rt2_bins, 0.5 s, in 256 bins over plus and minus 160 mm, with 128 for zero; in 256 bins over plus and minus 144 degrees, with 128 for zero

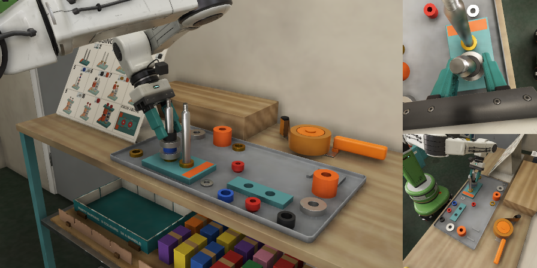R 750 135 96, 10 -54 -84, -98 -18 0, 41. Camera 248 -585 432, 60 71 -37, 76 -64 0

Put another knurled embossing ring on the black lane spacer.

0 139 165 155 128 128 135 144
